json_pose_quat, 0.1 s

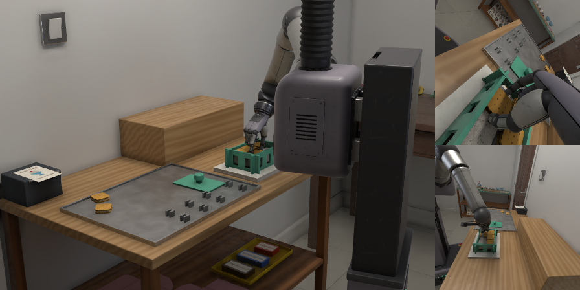R 319 -449 866, 1 1 -100, 29 96 1, 24, tips 13 14 104, 13 64 105, 6 38 52, -9 36 47. Base. Camera -209 1184 1421, 36 -89 -30, -93 -37 -1
{"arm": {"position": [0.319, -0.449, 0.866], "rotation": [0.006, 0.145, 0.989, 0.004], "gripper": 0.024, "thumb": [0.013, 0.014, 0.104], "index": [0.013, 0.064, 0.105], "middle": [0.006, 0.038, 0.052], "ring": [-0.009, 0.036, 0.047]}, "base": [0.000, 0.000, 0.000]}

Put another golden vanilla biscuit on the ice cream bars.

{"arm": {"position": [0.318, -0.449, 0.867], "rotation": [0.009, 0.145, 0.989, 0.035], "gripper": 0.025, "thumb": [0.013, 0.012, 0.104], "index": [0.013, 0.066, 0.105], "middle": [0.006, 0.037, 0.053]}}
